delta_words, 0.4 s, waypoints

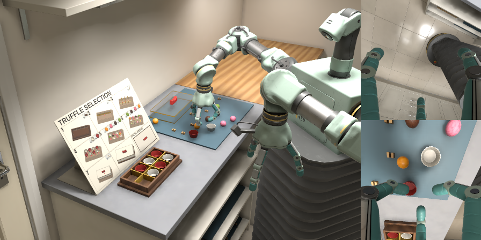R 94 857 1469, -1 100 0, 61 0 -79, 46, tips 0 -32 133, 27 15 133, -26 15 133. L 227 627 827, 0 100 0, -40 0 92, 142, tips 0 82 147, 71 -41 147, -71 -41 147. Base. Camera 1786, 0 50 87, 100 0 0

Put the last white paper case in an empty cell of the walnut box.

R right 45 down 13 away 48 cw 2 open 1t500500500i500500500m499499500 L right 0 B500500500
